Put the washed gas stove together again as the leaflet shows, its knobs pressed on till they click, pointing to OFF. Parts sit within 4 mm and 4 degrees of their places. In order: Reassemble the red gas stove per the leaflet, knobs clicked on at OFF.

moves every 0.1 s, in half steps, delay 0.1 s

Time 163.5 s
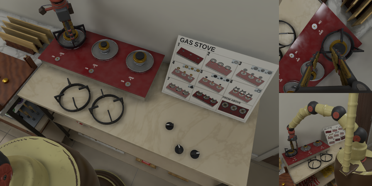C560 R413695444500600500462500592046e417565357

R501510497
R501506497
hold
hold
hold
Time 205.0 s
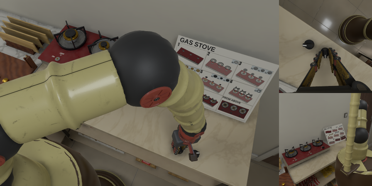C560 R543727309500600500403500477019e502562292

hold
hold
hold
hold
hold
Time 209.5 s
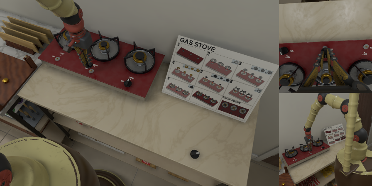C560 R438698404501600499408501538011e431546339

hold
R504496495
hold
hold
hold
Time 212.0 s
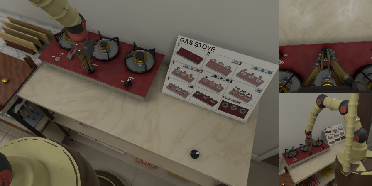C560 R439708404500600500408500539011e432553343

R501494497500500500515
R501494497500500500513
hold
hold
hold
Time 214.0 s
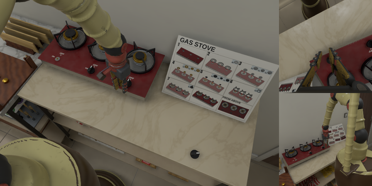C560 R485701366500600500431500573027e458541321

R586512428499522498500
R585514427499522498500
R584516428499522498500
R584516428499520498500
R585516429499520498500
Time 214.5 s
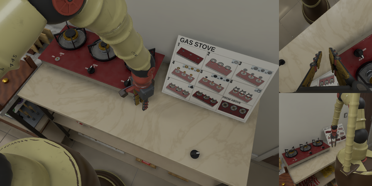C560 R507705347499600500447499585027e474543312

R584518428499522498500
R584516428498522496500
R582516428498522496500
R583516430499522498500
R583516430499522498500
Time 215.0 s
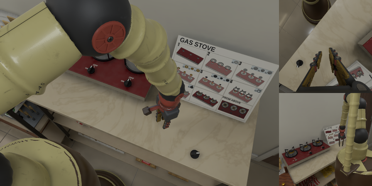C560 R530711329499600500466499594027e489549301

R585516429499522498500
R582516428499522498500
R580516429499522498500
R578514433498522496500
R566512442498518496500
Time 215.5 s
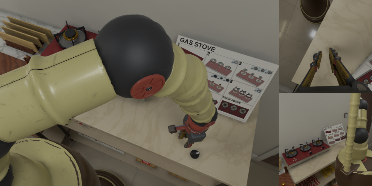C560 R553716310499600500486500599027e502557290

R549508455499512498500
R529504473499508498500
hold
hold
hold
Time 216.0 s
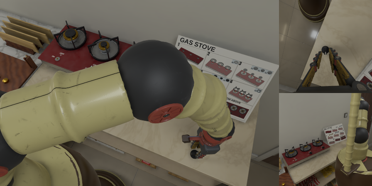C560 R560718304500600500492500600027e506560286

R499496498
hold
hold
hold
hold
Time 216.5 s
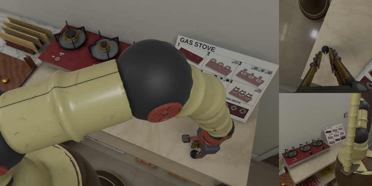C560 R561718304500600500492500600027e506560286

hold
R496496500
R494496501
R494496501
hold
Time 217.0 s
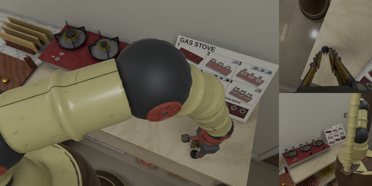C560 R560717304500600500492500600027e505560286

hold
R499512498
R499528498
R499534498
R500530500500500500473
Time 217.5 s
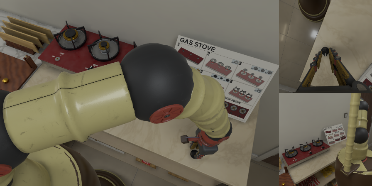C560 R560723304500600500492500600027e508564287

R499522498
R496512497
hold
hold
R497496499
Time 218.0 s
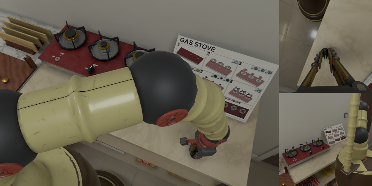C560 R560726304500600500492500600013e509567287

hold
hold
hold
hold
hold
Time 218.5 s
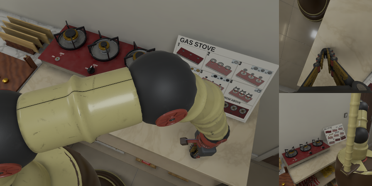C560 R560726304500600500492500600011e509567287

R493482504
R482466510
R456460528500494500500
R430468547500488500500
R414474560500484500500
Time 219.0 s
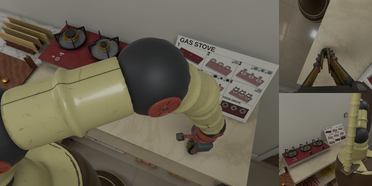C560 R552720310500600500488500599011e503560291

R410478565501482502500
R409480563501482502500
R409480563501482502500
R409478563501484502500
R409480563501484502500
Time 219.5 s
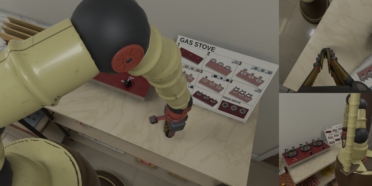C560 R528715327501600499472501596011e489552302

R409480563501482502500
R410480565501482502500
R408478566501482502500
R408478566501482502500
R407480564501484502500
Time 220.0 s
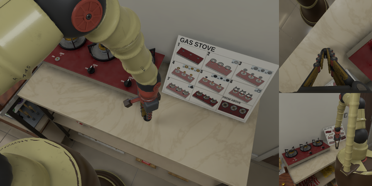C560 R504710344501600499457501590011e473546313

R410480565501484502500
R409480563502482504500
R410478565502482504500
R408480566501482502500
R410480565501482502500
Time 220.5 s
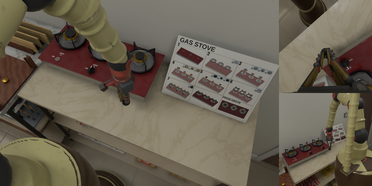C560 R480706361501600499443501582011e457542322

R410480565501484502500
R411478566502484504500
R410478565502482504500
R410480565501482502500
R412480564501482502500
